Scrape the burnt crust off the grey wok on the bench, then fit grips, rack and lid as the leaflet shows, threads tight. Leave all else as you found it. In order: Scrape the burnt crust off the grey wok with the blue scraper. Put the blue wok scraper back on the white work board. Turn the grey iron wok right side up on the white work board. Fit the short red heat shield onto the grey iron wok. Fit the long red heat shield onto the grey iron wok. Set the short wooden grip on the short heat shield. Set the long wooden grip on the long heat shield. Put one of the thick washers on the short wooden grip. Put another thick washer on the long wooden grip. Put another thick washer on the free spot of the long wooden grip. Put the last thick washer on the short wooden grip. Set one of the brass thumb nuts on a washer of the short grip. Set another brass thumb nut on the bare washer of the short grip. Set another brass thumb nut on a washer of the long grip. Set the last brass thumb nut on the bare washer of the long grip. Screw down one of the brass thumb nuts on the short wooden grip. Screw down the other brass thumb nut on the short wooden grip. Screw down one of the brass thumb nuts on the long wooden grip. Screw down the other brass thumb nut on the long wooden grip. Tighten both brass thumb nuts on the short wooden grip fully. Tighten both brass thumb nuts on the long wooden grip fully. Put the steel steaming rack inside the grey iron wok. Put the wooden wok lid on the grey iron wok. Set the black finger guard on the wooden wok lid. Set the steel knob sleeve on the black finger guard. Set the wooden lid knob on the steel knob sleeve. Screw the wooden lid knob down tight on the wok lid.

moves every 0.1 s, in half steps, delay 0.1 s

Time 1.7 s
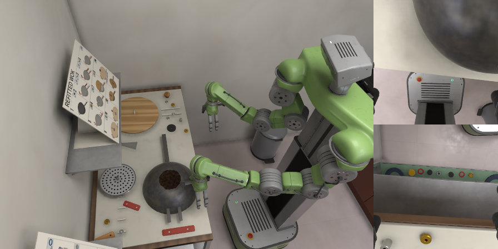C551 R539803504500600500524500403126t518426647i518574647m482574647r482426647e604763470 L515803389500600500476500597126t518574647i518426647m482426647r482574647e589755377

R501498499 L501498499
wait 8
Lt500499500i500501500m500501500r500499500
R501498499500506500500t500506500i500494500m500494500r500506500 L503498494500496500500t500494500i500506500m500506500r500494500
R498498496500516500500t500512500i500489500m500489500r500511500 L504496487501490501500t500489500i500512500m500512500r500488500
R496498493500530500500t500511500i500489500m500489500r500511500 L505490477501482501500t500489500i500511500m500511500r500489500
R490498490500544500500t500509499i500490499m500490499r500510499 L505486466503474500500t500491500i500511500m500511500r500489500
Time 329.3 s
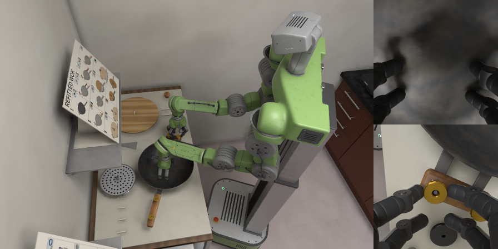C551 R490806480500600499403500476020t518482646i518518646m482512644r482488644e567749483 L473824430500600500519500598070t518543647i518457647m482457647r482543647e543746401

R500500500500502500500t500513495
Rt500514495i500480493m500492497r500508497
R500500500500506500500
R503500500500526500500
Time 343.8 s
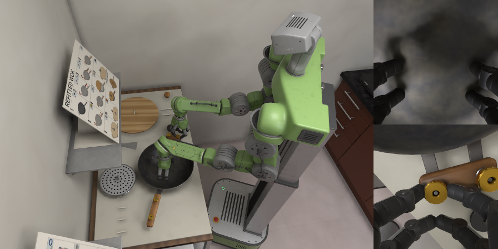C551 R494806480499600500420500560018t519484646i518518647m482506643r482494643e571746483 L473824430500600500519500598070t518543647i518457647m482457647r482543647e543745401

R509500487499608499500e508490497 Le504514498
R507500484499606499500e507490496
R504500484500604500500t500510496i500484494m500492497r500508497
R502500486500590500500t500503499i500494498m500497499r500503499
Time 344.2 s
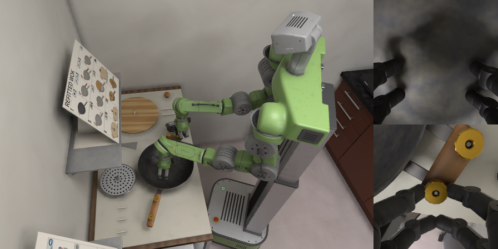C551 R496806477500600500482500598018t519484646i518518647m482506643r482494643e572744482 L473824430500600500519500598070t518543647i518457647m482457647r482543646e543746401

R500500489500572500500t500499500i500501500m500501500r500499500
R498500493499540499500t500499500i500501500m500501500r500499500
R499500499500510500500t500499500i500502500m500502500r500498500
R499500504500478500500t500498500i500502500m500502500r500498500
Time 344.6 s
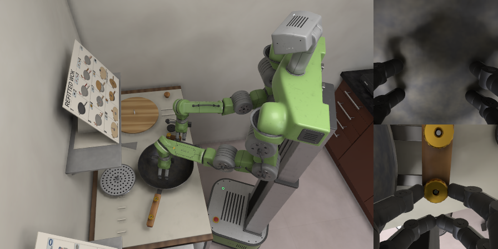C551 R496806475500600500515501599022t518482647i518520647m482507644r482492643e572742482 L473824430500600500519500598070t518543647i518457647m482457647r482543646e543746401

R499502507500450500500t500495500i500505500m500507501r500493501
R498502511500422500500i500503500m500511502r500490502
R495500514500404500500t500498500m500511502r500490502
R492500514500394500500m500508502r500492502
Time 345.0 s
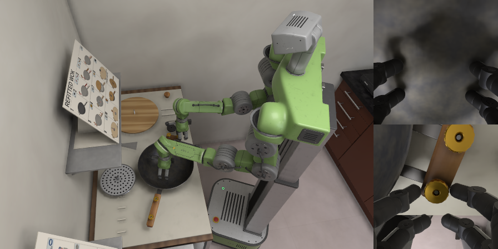C551 R496806478500600500466500594030t518477647i518523647m482517645r482483645e572744483 L473824430500600500519500598070t518543647i518457647m482457647r482543646e543746401

R489500514500392500500m500505501
R489502512501392501500i500499500r500497501
R485500510501394501500
R485502508500394500500
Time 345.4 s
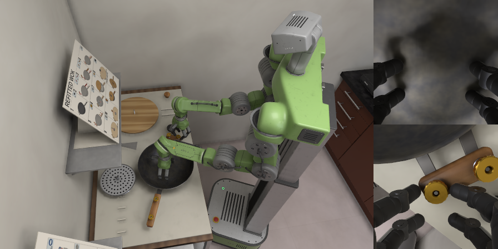C551 R493806480499600500411500545029t518477647i518523647m482522646r482478646e570747483 L473824430500600500519500598070t518543647i518457647m482457647r482543646e543746401

R483500503500396500500t500503500i500496499m500498500r500502500 Li500498500
R484502499500410500500t500509500i500494500m500492500r500505500
R489500498500428500500t500505500m500490500 Lm500499500
R493500499500458500500t500505500i500500499m500495500r500505500
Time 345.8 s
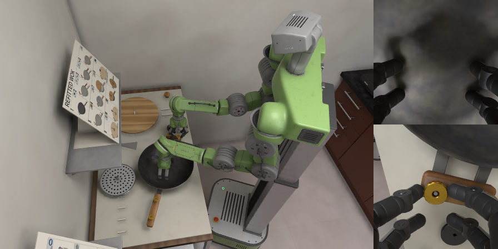C551 R491806480500600499401500483022t519482647i518520647m482516646r482482646e567748483 L473824430500600500519500598071t518543647i518457646m482457646r482543646e543746401

Rt500500499i500500499m500496500r500505500 Li500499500
Rr500505500e500512500 Lm500499501e504508498
Rt500506498i500491498m500494498r500505498
Rt500512496i500483495m500487495r500511495
